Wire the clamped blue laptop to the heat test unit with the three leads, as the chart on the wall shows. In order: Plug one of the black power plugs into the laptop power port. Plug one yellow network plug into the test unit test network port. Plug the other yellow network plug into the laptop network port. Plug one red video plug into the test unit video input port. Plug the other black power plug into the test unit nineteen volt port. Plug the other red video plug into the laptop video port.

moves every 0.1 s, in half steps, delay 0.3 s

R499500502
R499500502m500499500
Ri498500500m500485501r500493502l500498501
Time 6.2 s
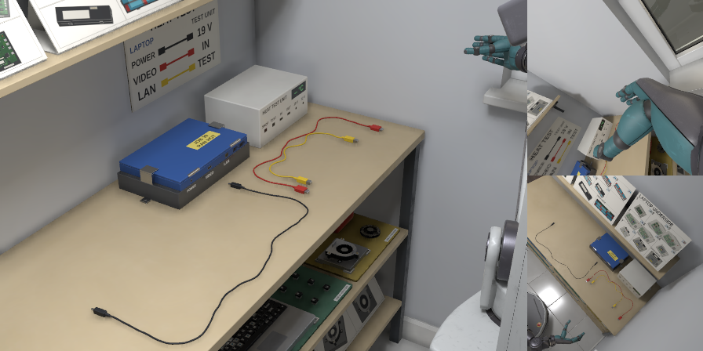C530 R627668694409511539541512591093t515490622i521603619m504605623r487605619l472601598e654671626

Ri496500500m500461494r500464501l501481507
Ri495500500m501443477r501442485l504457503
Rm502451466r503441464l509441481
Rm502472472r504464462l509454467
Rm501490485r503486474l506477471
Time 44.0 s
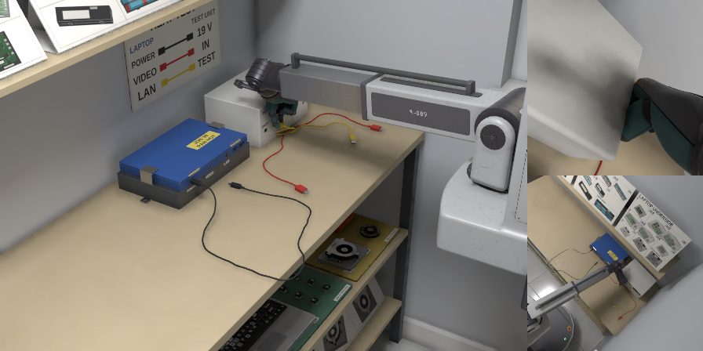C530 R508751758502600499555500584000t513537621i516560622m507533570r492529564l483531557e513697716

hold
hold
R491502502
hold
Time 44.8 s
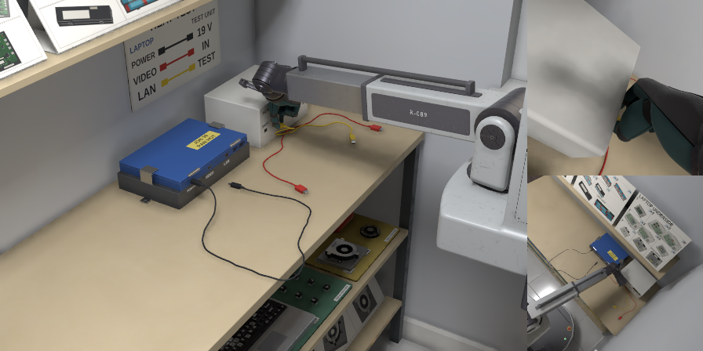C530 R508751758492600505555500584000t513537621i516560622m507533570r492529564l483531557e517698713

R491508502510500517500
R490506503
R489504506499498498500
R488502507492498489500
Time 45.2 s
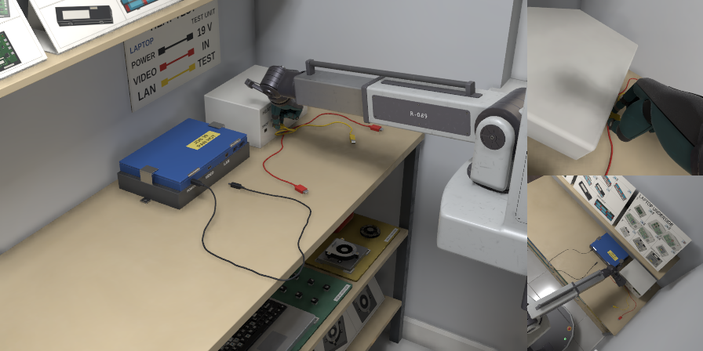C530 R507751758479597514555500584000t512538621i516561622m507533570r492529564l483531557e523700709

R486498508488498481500
R488498507487498480500
R488496507487498480500
R489496506484500479500
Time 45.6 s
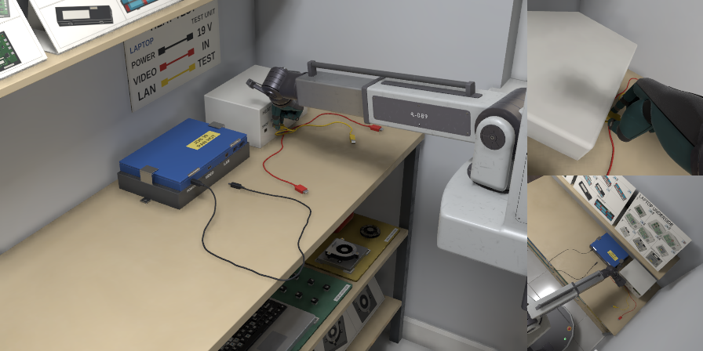C530 R507751758480597513555500584000t512538620i516561622m507533570r492529564l483531557e523700710

R489494506484500479500
R488494507487498480500
R488494507490498483500
R489494506
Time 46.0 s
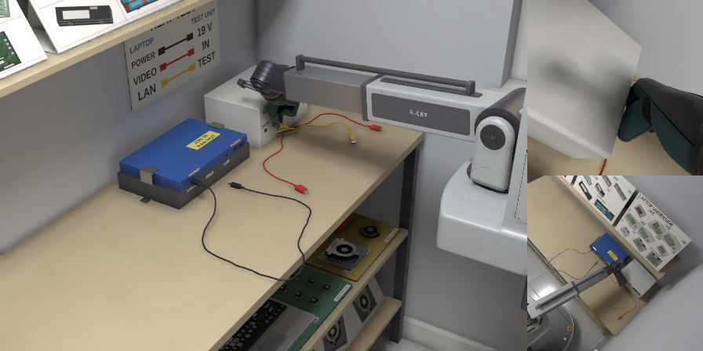C530 R507751758496600503555500584000t512538621i516561622m507533570r492529564l483531557e515698715

R491496504495502494500
R494498502501504502500
R496500501507504510500
R496502501510502513500
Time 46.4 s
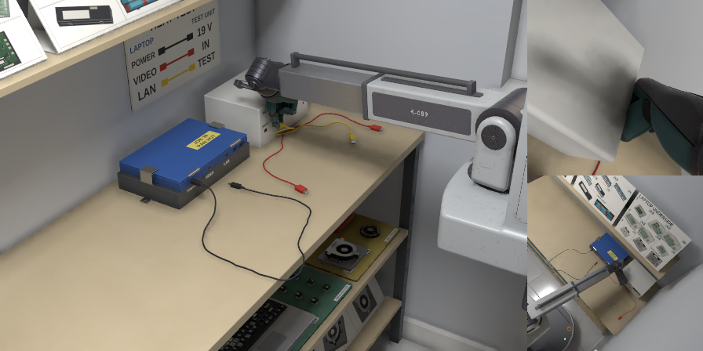C530 R508750758502600498553500585000t514537621i516560622m507533570r492529564l483531557e513697717

R494502502508502511500
hold
hold
R494502502501500502500
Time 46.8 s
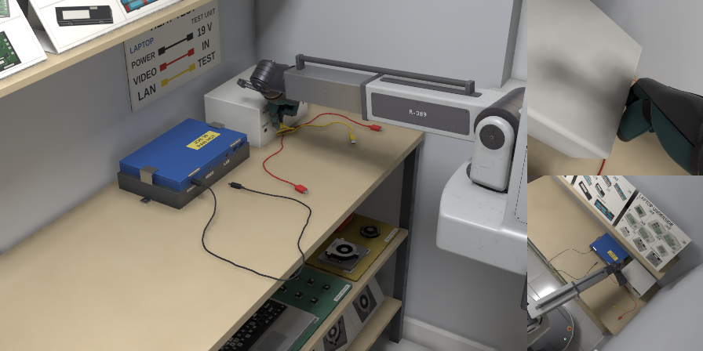C530 R507751758493600504554500584000t513537621i516560622m507533570r492529564l483531557e517698714

R492504503504498509500
R492506503510498517500
R494508502514500522500
R492508503513500520500
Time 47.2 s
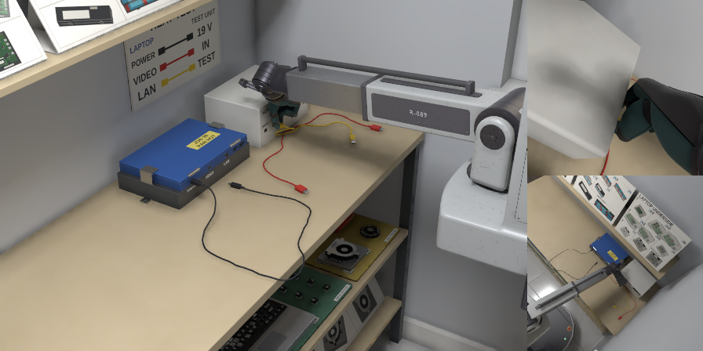C530 R507751758491599506555500584000t512537621i516560622m507533570r492529564l483531557e518698713

R491506504508498514500
R489506506504498505500
R488504507495498494500
R488500507488498484500
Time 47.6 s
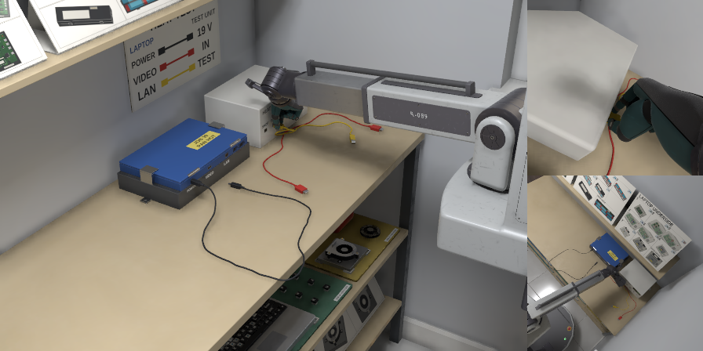C530 R507751758478596515555500584000t511537621i516560622m507533570r492529564l483531557e523700709

R488498507487500480500
R488498507487500480500
R488496507487498480500
R488496507486498478500t512534480
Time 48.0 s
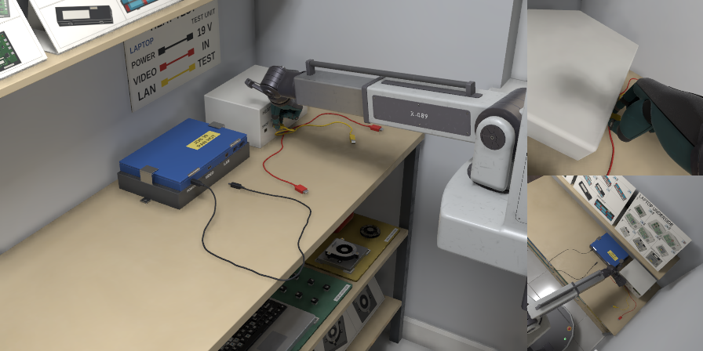C530 R507751758482598511555500584000t511538621i516560622m507533570r492529564l483531557e522699711

R488496507486498478500
R488494507486498481500t509534480
R488496507
R490496507
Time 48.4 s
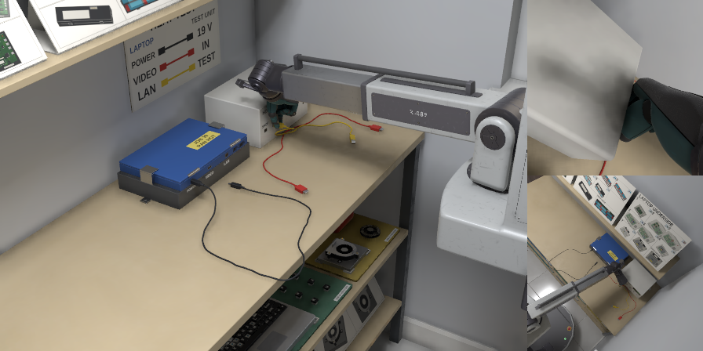C530 R507751758498600502555500584000t512537621i516560622m507533570r492529564l483531557e514698716

R494496505499504496500
R495498504504504505500
R497500502507504510500
R497502502508502511500
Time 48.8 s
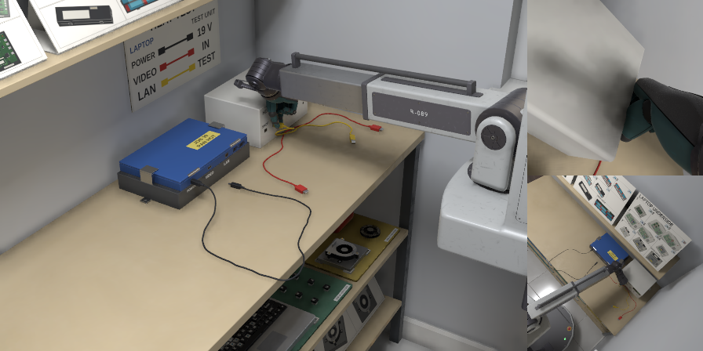C530 R507751758501600498553501585000t513537621i516560622m507533570r492529564l483531557e513697717

R495502504505500506500
R495500504501500502500
hold
hold
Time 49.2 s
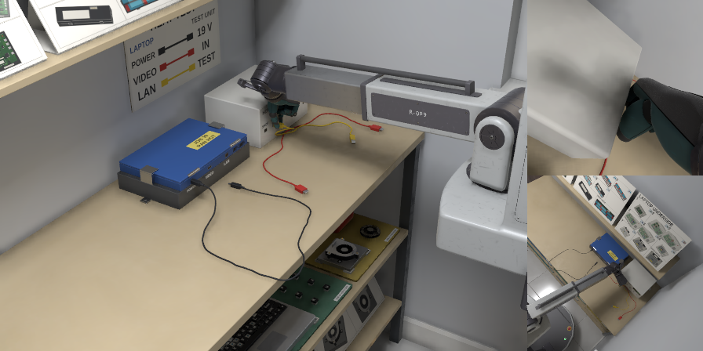C530 R507751758492600505554500584000t512537621i516560622m507533570r492529564l483531557e517698714

R512502493
R528502481
R548502464
R562504449
R566510438
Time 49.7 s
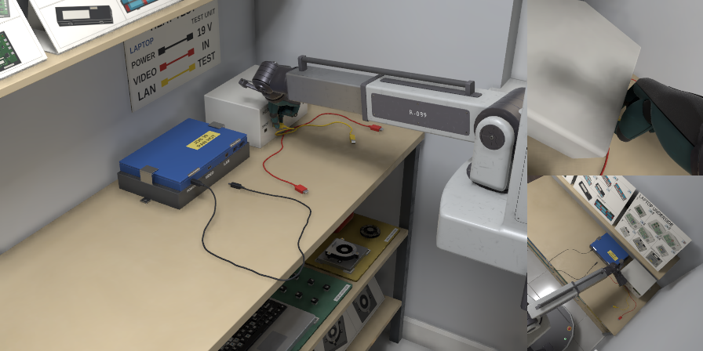C530 R508751758491599506554500584000t514537621i516560622m507533570r492529564l483531557e518698713

R562516433
R551526439
R538536454
R521538474
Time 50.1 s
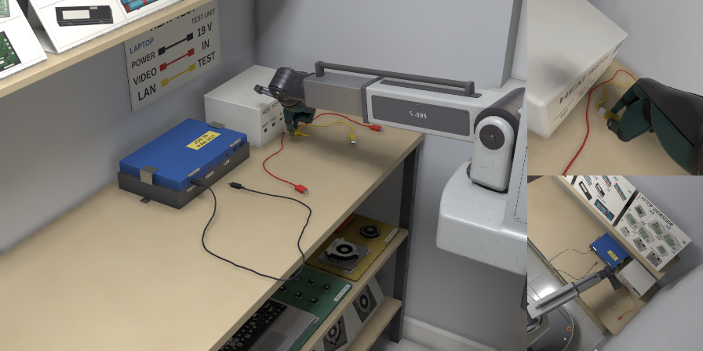C530 R520752747491599506554500584000t513537621i516560622m507533570r492529564l483531557e530699702

R508536491
R502520499
R501506502
hold
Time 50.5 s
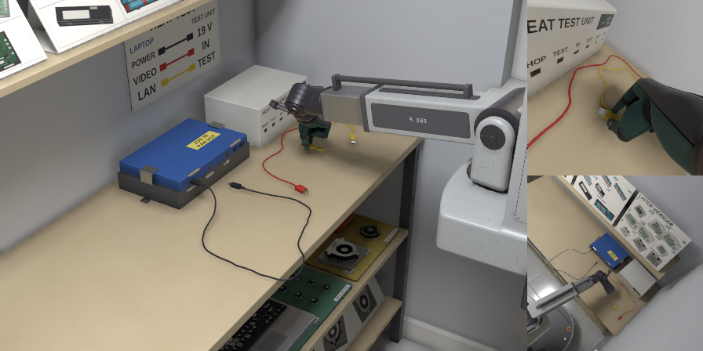C530 R529759737491599506554500584000t513537621i516560622m507533570r492529564l483531557e539704692

hold
R498500501500498500500
Rt506526487i505472488m500500503r499500502l500500502
Rt504508497i502490498m500501510r500500503l500500509
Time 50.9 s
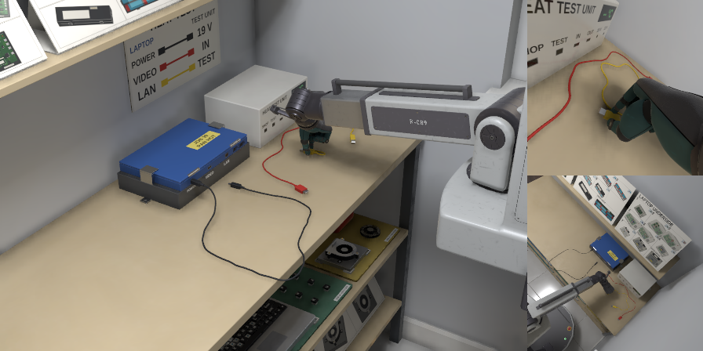C530 R529762737491599506554500584000t513537621i516560622m507533570r492529564l483531557e539706692

Rt502495501i499503501m500502510r499501509l499501509
Rt502493501i498505501m500503509l499501510
Rt502494501i498506501m500503508l500501507
Rr500501503
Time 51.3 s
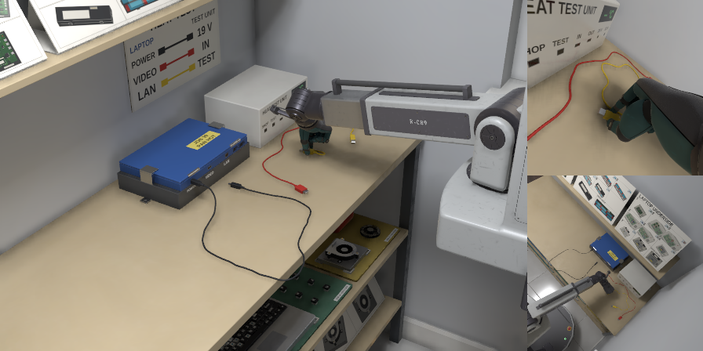C530 R529762737491599506553500585000t513536621i517561622m507533577r492529568l483531561e539706692

Rt500499500i500501500r500501503l501501502
R501502502i500499500r500501502l501501502
R503502500504500509500t500501500
R502502499510500517500
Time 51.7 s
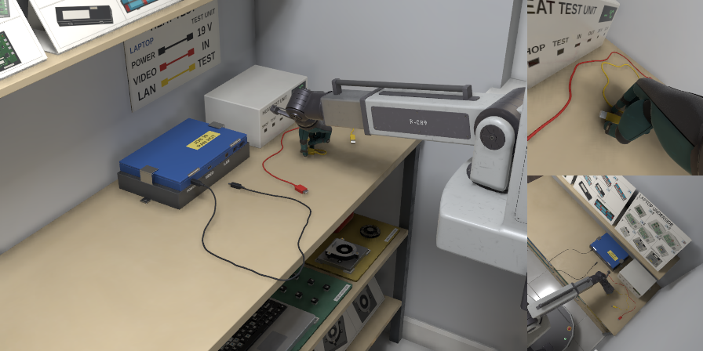C530 R529762737491599506553500585007t515529622i515566623m507536586r491530576l482531569e539706692

R503504498514500522500
R504504499515500526500
R504506499516500528500
R503508500518498527500
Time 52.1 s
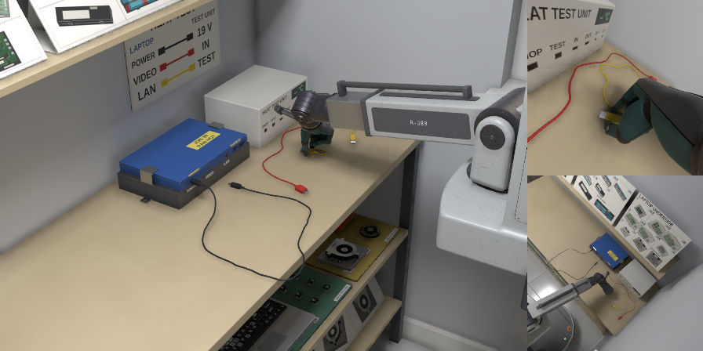C530 R529762736483598511553500585006t515530622i515565623m507537586r491531578l482532570e543707690

R503508500515498524500
R502508499513500520500
R498506501508500511500
R497506502504500505500t499499500
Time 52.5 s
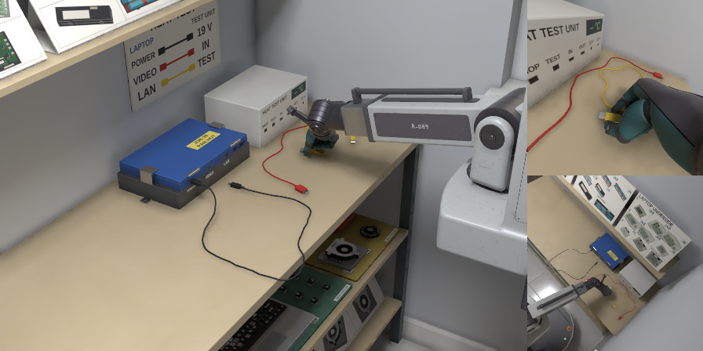C530 R529762736464591522553500585005t515531622i515565623m507537586r491531578l482532570e552710684

hold
Rt498498500
R500504503t498500501i500498500
R502502503502492499500t499502500i500496500
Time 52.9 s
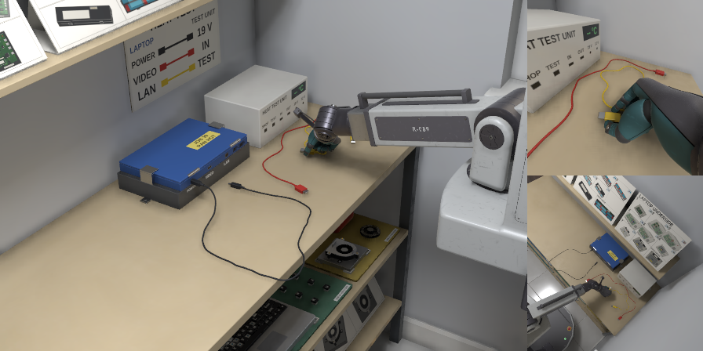C530 R529762736457586526553501585004t516531622i515565623m507537586r491531578l482532570e556712681

R505498504502484499500t500513496i502485497m500499498r500499497l501500498
R505498504499488498500t502525490i505475492m500498496r500499496l501499496
Rt499499501i500502501m500500501r500500501l500500501
Ri497504500r500501502
R500502500i492505500
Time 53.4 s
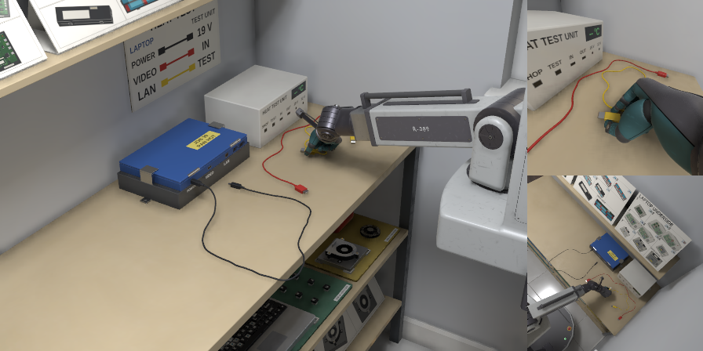C530 R530762736456586524547500588000t516533621i516561622m507536586r491531578l482532570e559712682

Rt500499500i496502500
Rt501507497i499497499m500500499r500500499
Rt502516494i502488497m500498496r500499496l501500497
Rt502518493i502486496m500498496l502499496
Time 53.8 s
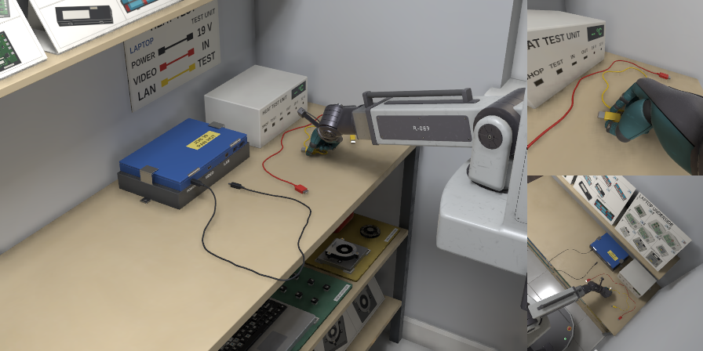C530 R530762736456587523546500589002t515533622i517563622m507536586r492531578l482532570e559712682

R498496501i502485496m500498496r500499496
R498478501i502484496m500498496r500499496l502500496
R496458505i503483495m500498496r500499496l501499496
R491436512500504500500t501515494i503482495m500499496r500499496l501499496
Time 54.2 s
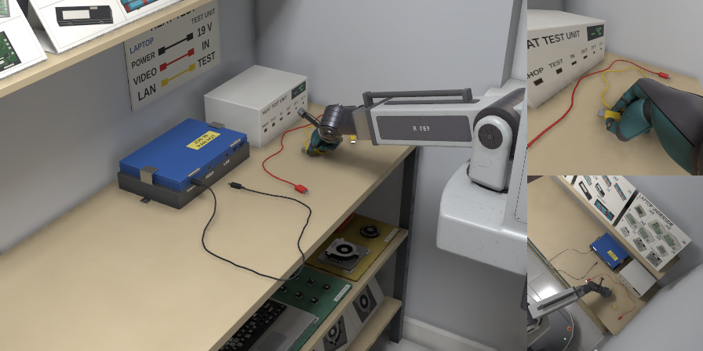C530 R531762736456587523546500589000t516537620i516563622m507535583r492531576l482532567e559712682

R483424520500506500500t501516493i503482494m500499496r500499496l501499496
R464438539500508500500t501517493i503481494m500499496r500499496
R448464557500510500500t501519491i503479493m500499496r500499496l500500498
R448502557501508502500t502523489i504475491m500499496r500499496l500501498
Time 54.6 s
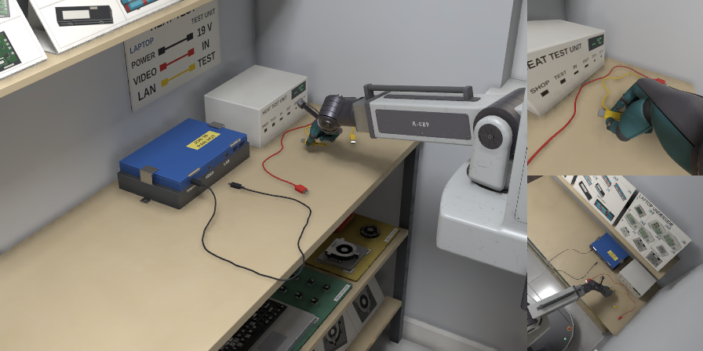C530 R530753737456587523547500588000t516537621i516562622m507533579r492530572l483530562e558705682

R458530544501506502500t503526487i505472489m500500497r500500496
R470536530t503529485i505468487m500500497l500501499
R482528519t504530483i504466485m500501498r500500497
R492516509t505531482i506465484m500501498r500500497
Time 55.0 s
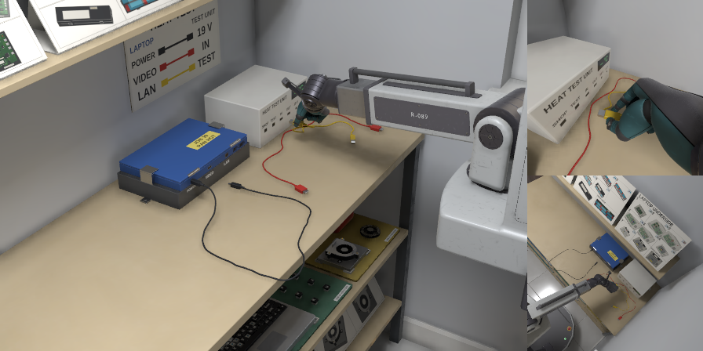C530 R521745747457587526552500585000t516538620i516562622m507532574r492528567l483530559e548699692

R497506502500502500500t505532482i506465484l501500500
hold
hold
R486498508500508500500
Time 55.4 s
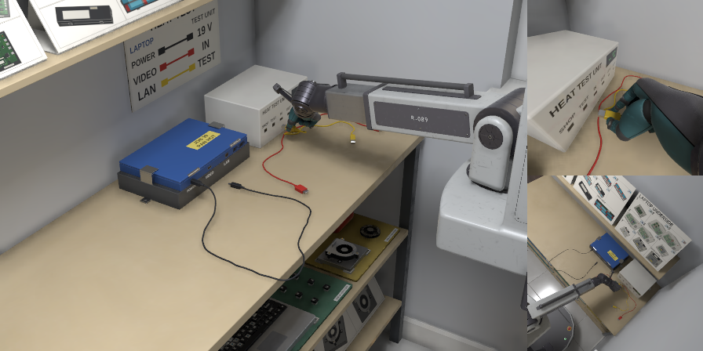C530 R516751752458587527553500585000t515538621i516562622m507532571r492528565l483531557e543704696

R471498514500514500500
R468500517500512500500
R473502518500508500500
R481502514
